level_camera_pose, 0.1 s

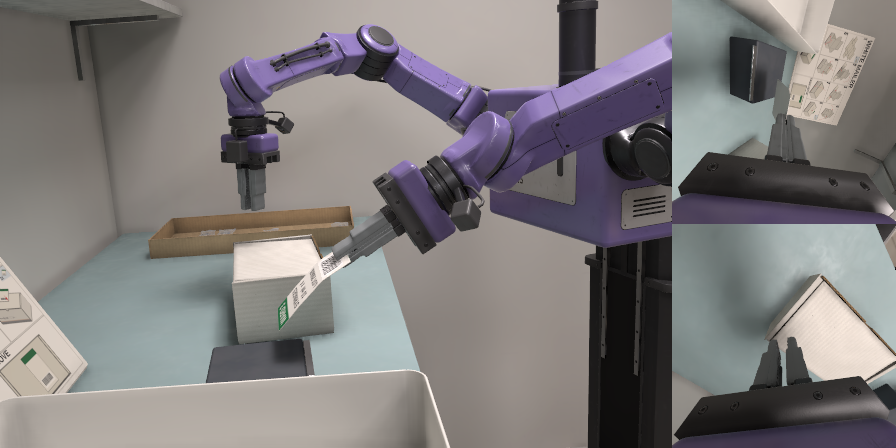R -165 220 1197, -4 100 0, 85 4 -52, 12. L -4 208 769, -86 50 -8, -50 -87 -5, 0. Base. Camera 391, -2 22 98, 100 7 0
R459555549496600500585504448012 L499552442414550492450413495000 B500500500

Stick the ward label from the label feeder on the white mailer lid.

R459555549496600499585503448012 L495549458413548491452412495000
